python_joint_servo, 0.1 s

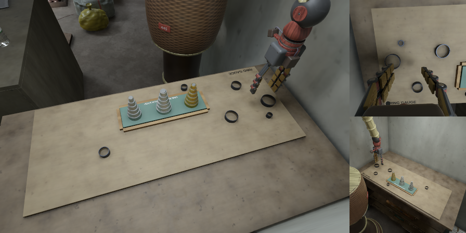R joints -62 28 42 85 -1 25 17, 290 486 108, 1 -1 -100, 73 -68 1, 72. Torso joints 415. Camera 887 446 635, -50 -27 -83, -51 86 3
arm.servo_j([-1.086, 0.484, 0.729, 1.480, -0.025, 0.444, 0.289])
arm.gripper.move(0.072)
torso.move(0.415)

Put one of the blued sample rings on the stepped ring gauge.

arm.servo_j([-1.146, 0.569, 0.723, 1.407, -0.006, 0.432, 0.331])
